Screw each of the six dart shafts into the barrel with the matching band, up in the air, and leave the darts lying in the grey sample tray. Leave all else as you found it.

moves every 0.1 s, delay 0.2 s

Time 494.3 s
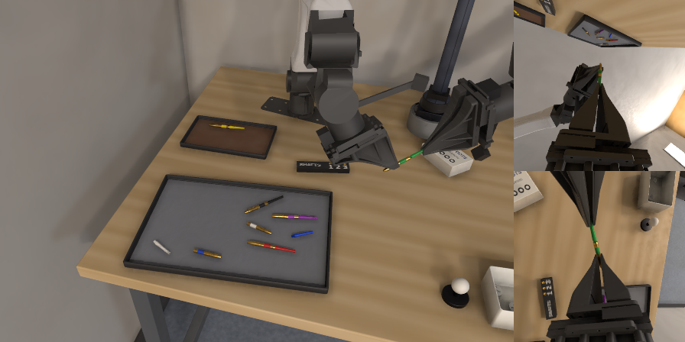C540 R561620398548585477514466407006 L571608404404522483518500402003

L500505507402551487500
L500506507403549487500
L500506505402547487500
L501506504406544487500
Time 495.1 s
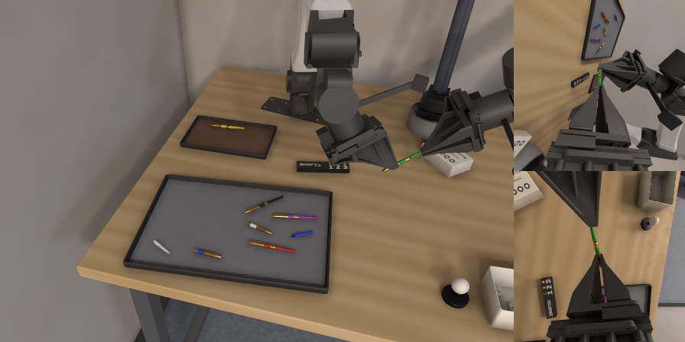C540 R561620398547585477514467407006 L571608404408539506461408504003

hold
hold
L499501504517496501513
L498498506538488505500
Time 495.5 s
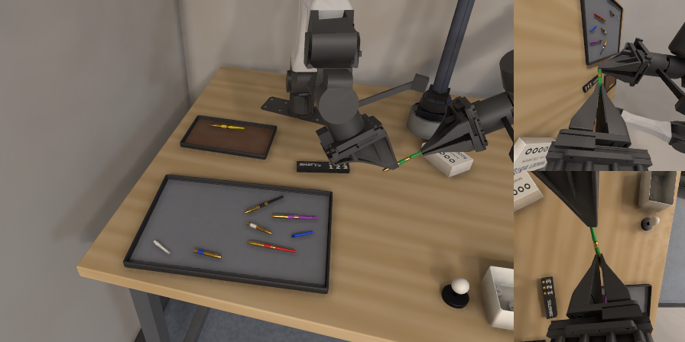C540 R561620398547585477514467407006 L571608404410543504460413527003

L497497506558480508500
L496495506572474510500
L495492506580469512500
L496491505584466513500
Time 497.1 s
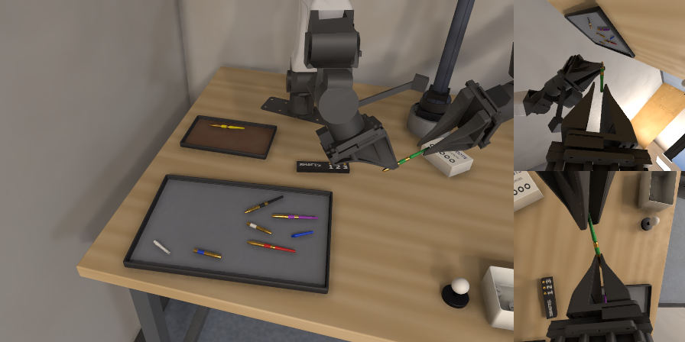C540 R561620398547585477514467407006 L570607405407523471537551422016

L502505494586458520500
L502505495583461520500
L502505497568469516500
L502504499550479511484
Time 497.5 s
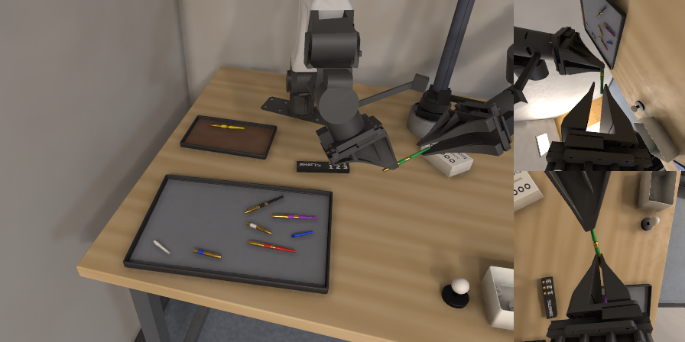C540 R561620398547585477514467407006 L570607404414533461540591487016

L501503500532487507500
L501502501515494503500
L498497500489504499500
L497493499463514493500
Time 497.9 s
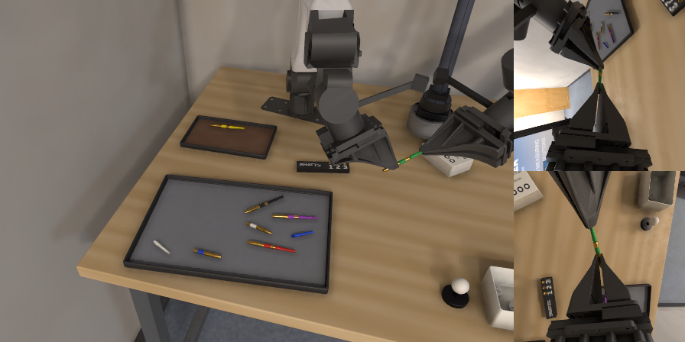C540 R561620398547585477514467407006 L571608404418541461528589535004

L497492501441524488500
L496492502424533484500
L496492503414538482500
L497492504408542481500
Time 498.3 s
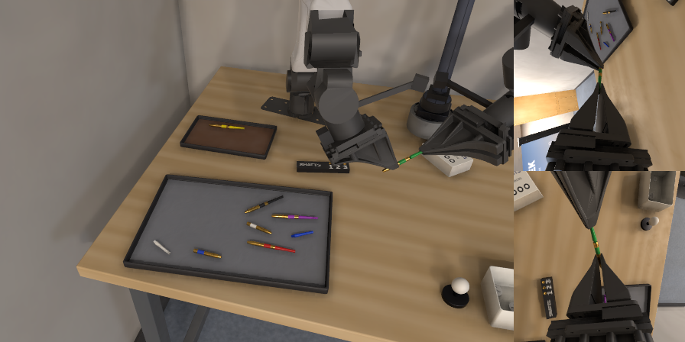C540 R561620398547585477514467407006 L570608404417538459535593515003

L497493505404545481500
L497493505402547481500
L497495506401549482500
L498497506400550483500
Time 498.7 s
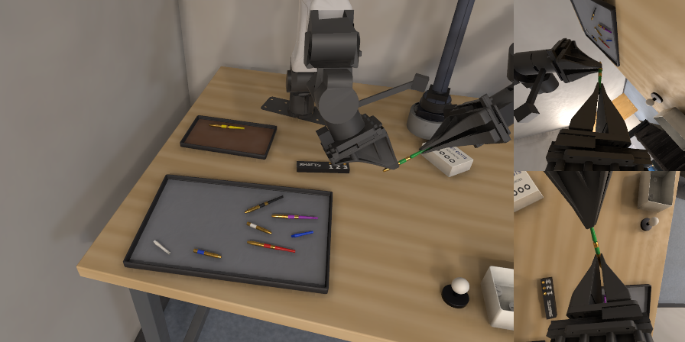C540 R561620398548585477514466407006 L570607404410526465543570443003

L499500506400551483500
L499504507400552483500
L500506507401552484500
L500506507401551485500
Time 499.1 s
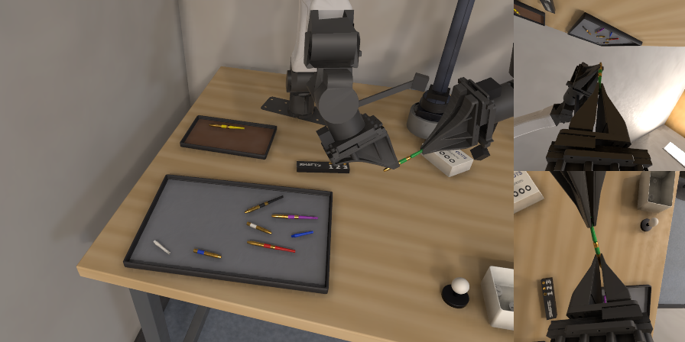C540 R562620398548584477514466407006 L571607404404521483518500402003

L500507506402549486500
L500507506402548486500
L501507504402546486500
L502507502405542486500
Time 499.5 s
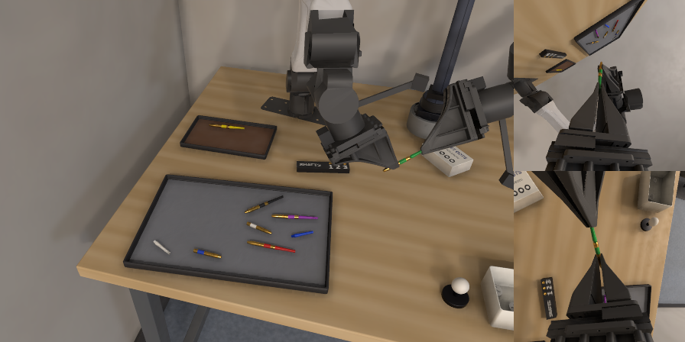C540 R561620398548585477514466407006 L571608405404527501480430431003

L502506500423533488500
L502506499444523491500
L502505499464514493500
hold
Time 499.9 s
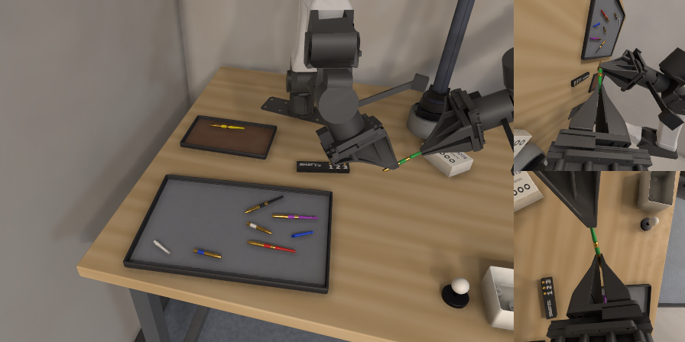C540 R561620398548585477514467407006 L571608404408539506461408504003

hold
L499501502513496501512
L497498503536488505500
L497497504556480507500
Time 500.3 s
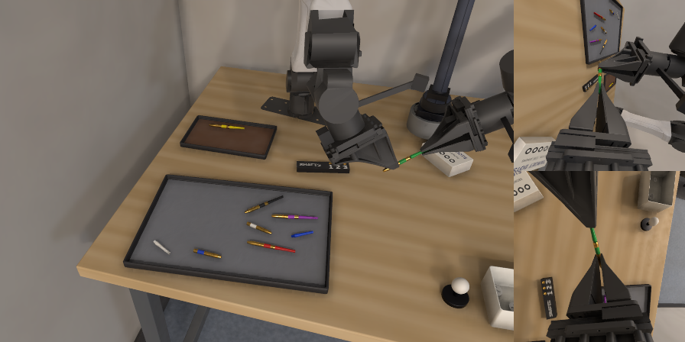C540 R561620398548585477514466407006 L571608404410543505460413527006

L496494505571473510500
L495492505580469512500
L495491505585465513500
L495490505587463515500
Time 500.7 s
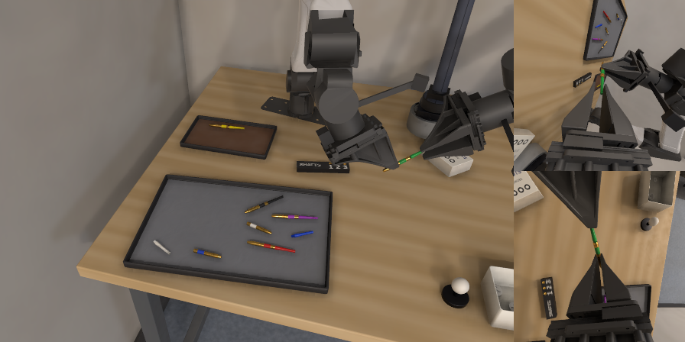C540 R561620398548585477514466407006 L571609404408538506461408490015

L495490504589461515500
L495489502589459516500
L495490501590458517500
L496491500590457518500
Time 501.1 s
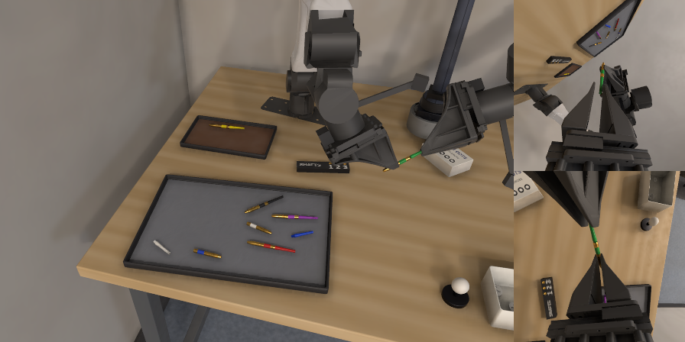C540 R561620398548585477514466407006 L571609405404527500482435426015

L496492499590455519500
L497495497590454519500
L498498496590454519500
L499498495589454520500
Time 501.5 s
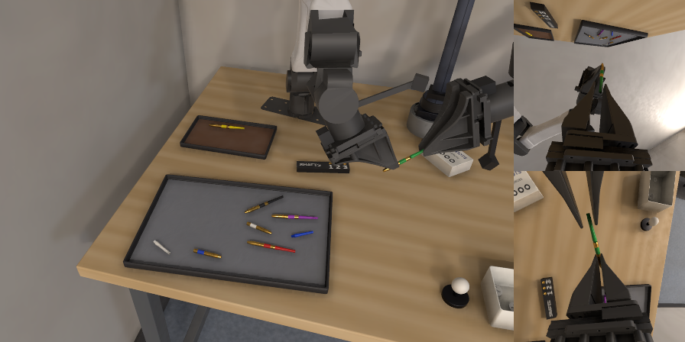C540 R561620398548585477514466407006 L571608405404522484516499401015

L499500495588455521500
L500502494587456521500
L501503494587457521500
L502505494587458521500
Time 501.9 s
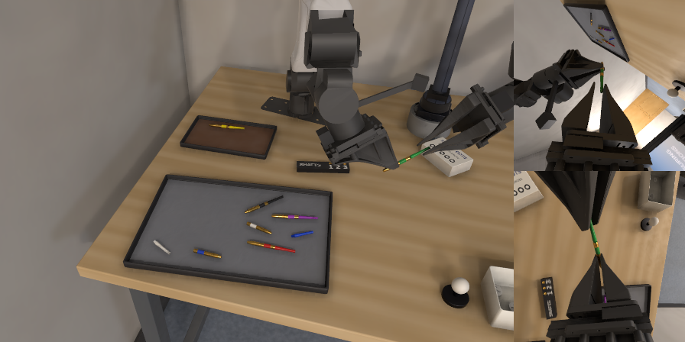C540 R561620398548585477514466407006 L570607405408524469539558429015

L503506495584461520500
L503506497568470516500
L502506499550479511485
L502505499
